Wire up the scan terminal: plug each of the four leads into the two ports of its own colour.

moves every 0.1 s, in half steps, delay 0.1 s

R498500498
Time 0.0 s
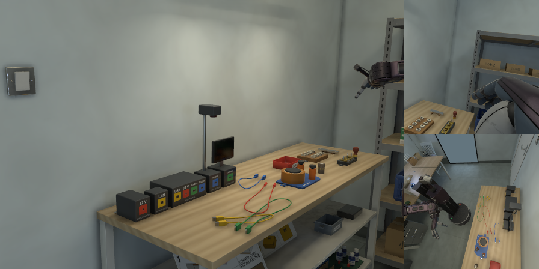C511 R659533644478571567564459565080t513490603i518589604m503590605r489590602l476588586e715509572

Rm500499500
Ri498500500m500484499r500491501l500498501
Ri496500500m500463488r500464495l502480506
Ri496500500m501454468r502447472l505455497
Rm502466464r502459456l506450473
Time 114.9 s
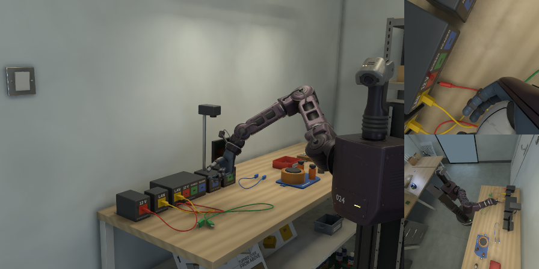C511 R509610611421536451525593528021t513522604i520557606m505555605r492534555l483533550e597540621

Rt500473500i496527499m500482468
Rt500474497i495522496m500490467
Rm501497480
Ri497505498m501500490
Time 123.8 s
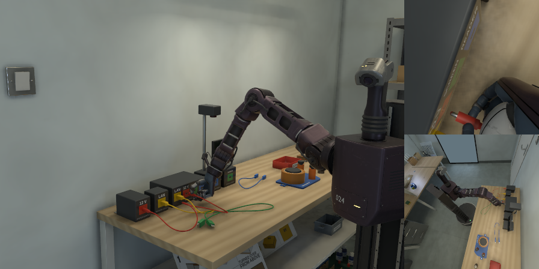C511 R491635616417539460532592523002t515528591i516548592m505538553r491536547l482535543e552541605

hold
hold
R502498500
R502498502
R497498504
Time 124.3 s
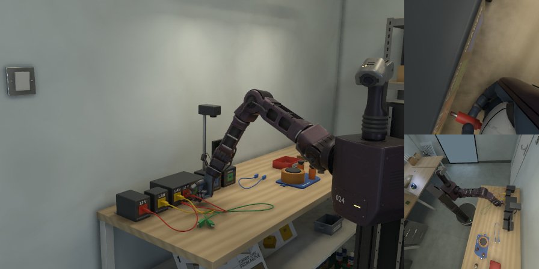C511 R490635617417539460532592523002t515528591i516548592m505538553r491536547l482535543e552541605

R495498505
R493498505
R494498503
hold
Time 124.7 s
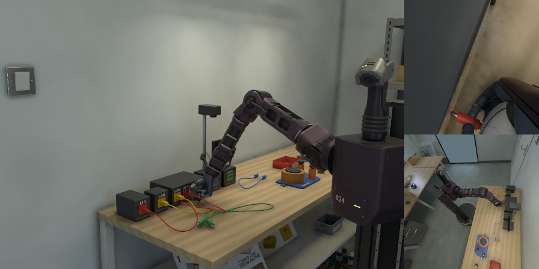C511 R489635618417539460532592523002t515528590i516548592m505538553r491536547l482535543e551542605

Rt501506497i501494497
R498500502t501507497i501493496
Rt501508496i501492495
Rt502509496i501491495
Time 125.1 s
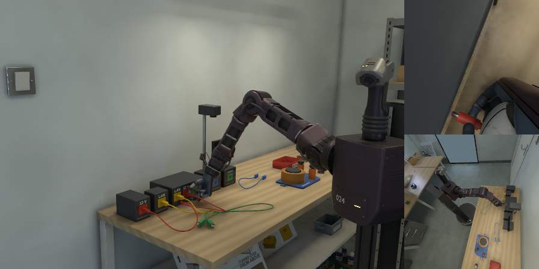C511 R489635618417539460532592523002t514528590i516548592m505538553r491536547l482535543e551542605

Rt503510496i502490495
R498498500t503514492i503486491
R496498499t503515492i503485491
R492498501t503516491i503485490
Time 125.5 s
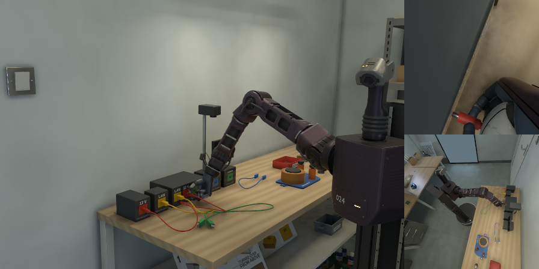C511 R489635618417539460532592523001t514529590i516547591m505538553r491536547l482535543e550542605

R492498503
R491498505
hold
hold
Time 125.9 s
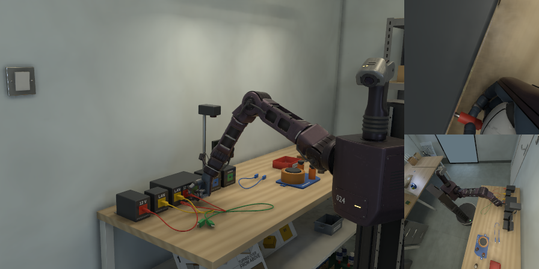C511 R488635618417539460532592523001t513529589i516547591m505538553r491536547l482535543e550543604

hold
R494498503t506522486i505479484
R491496505t506523485i505478483
R489496507t506524484i506478482
R487496508
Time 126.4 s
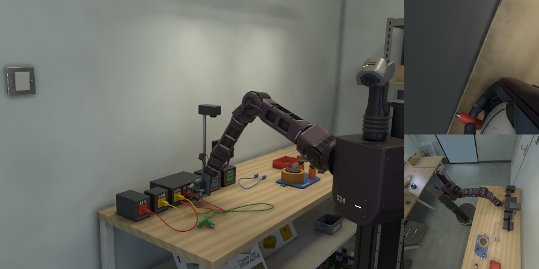C511 R488635618417539460532592523000t513530589i515547591m505538553r491536547l482535543e549543604

Ri506477482
hold
hold
R489496507t508526479i507474476
R487496508t508527478i507473475
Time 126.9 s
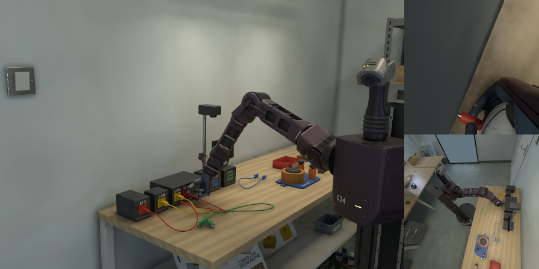C511 R488635619417539460532592522000t512531589i515548591m505538553r491536547l482535543e549543604

R484496510t507527478
R482496512
Ri508472474
hold
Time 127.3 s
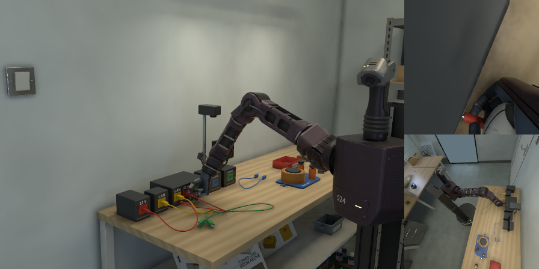C511 R487635620417539460532592522000t508534588i515550591m505538553r491536547l482535543e548544604

hold
hold
R494498503
R498498500
R502498498
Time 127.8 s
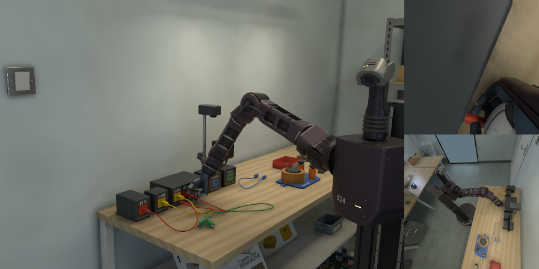C511 R487635620417539460532592522000t508534588i515550591m505538553r491536547l482535543e548544604

R503498496
hold
R502498498
hold
hold
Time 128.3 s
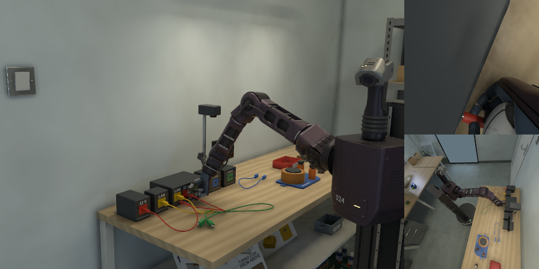C511 R487635619417539460532592523000t510533588i515550591m505538553r491536547l482535543e549543604

Rt505514491i504482490
Rt499500500i500499500
Rt500498500i500502500
Rt501497500i500504500
Rt502492501i499506499m500499502r500500501l500500501
